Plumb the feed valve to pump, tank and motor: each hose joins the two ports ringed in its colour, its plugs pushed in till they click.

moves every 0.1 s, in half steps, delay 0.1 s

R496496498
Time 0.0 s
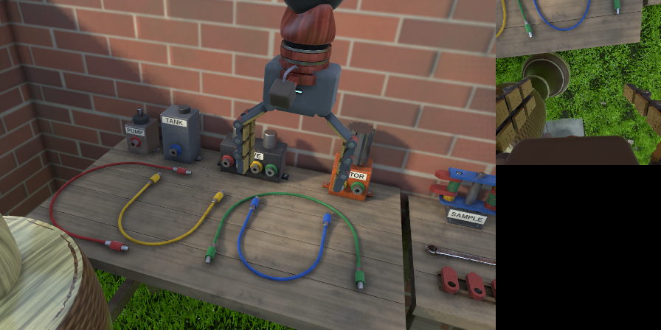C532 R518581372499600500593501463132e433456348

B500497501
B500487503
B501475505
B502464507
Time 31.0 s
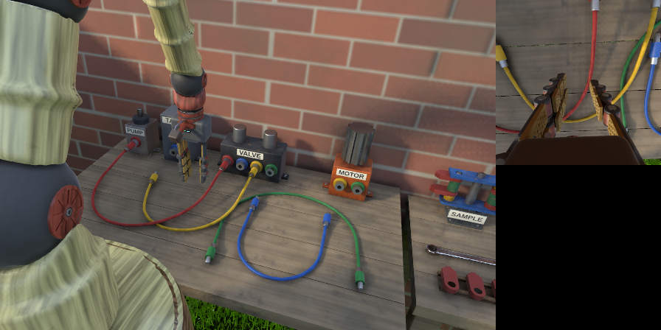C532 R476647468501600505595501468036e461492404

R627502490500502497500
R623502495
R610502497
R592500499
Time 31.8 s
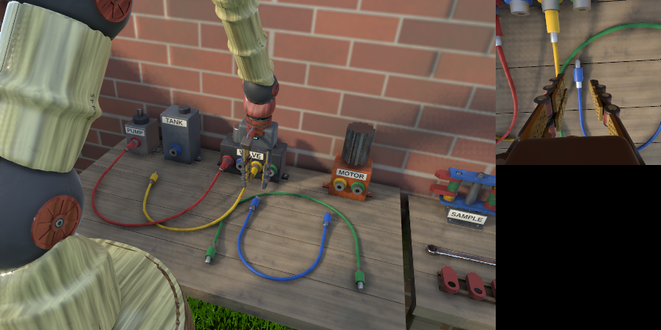C532 R512648466501600505595500468036e481497403

R499496498
hold
hold
hold
hold
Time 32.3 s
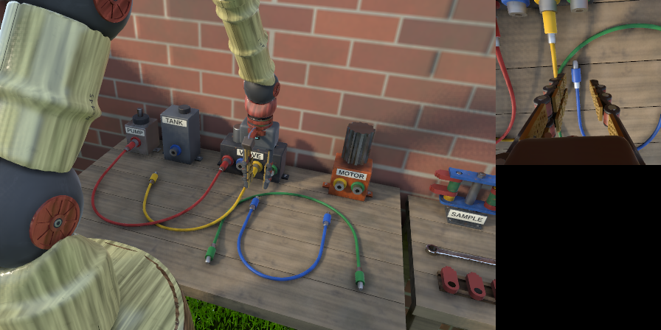C532 R512648466502600505595500468036e480497403

R497498500
hold
hold
hold
R498514494500498500494
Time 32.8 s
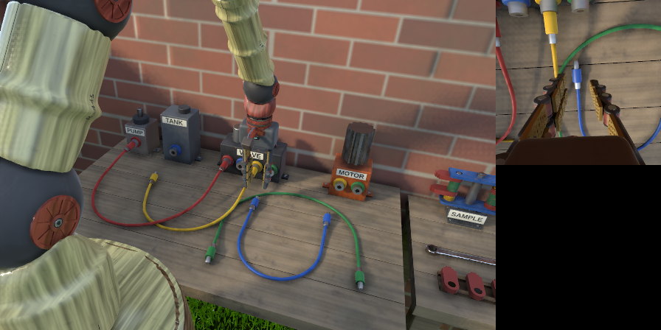C532 R512649467502600505595500468036e480498403

R498532490
R495548486500498500500
R495550489
R496548491502498499500
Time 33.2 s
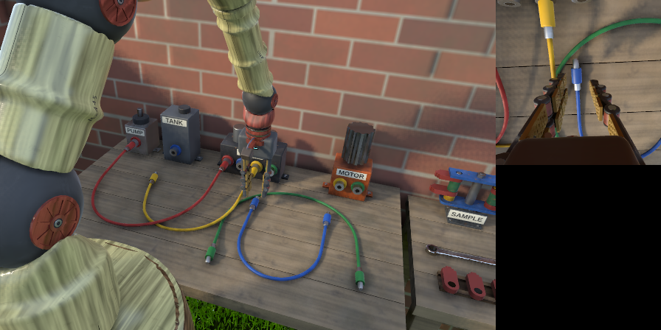C532 R511658465502600505595500469035e482503406

R498540494
R499528498
R499520498501500502479
R500510500
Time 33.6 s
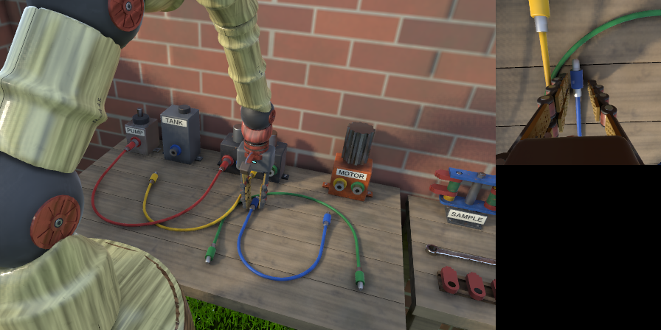C532 R511666464502600505595500470027e483508408

R502502499
R499498498
hold
hold
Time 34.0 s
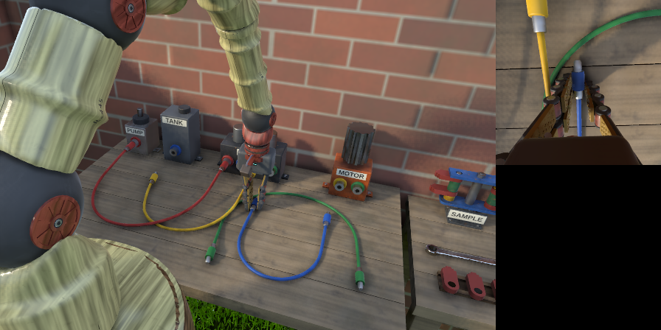C532 R511666464501600506595500470019e484509408

R500474497
R499448498
R492418503
R476412512
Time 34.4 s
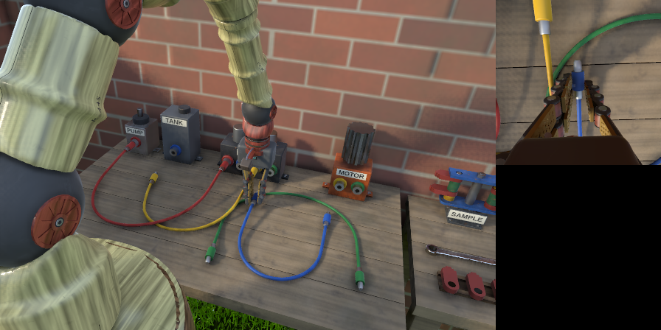C532 R510657465501600506595500470018e481502405

R444434539
R415470564
R424508577
R452528575
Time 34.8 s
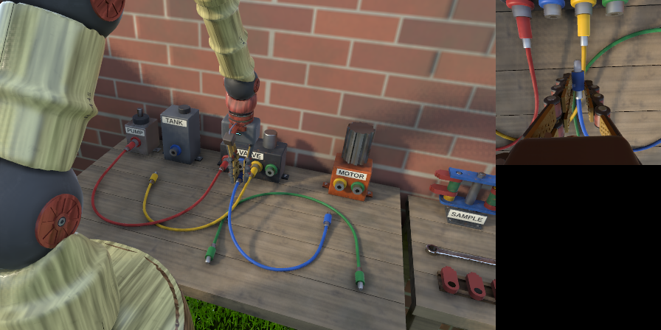C532 R497649477502600505595499470018e472500409

R485534555
R505526535
R509512513
hold
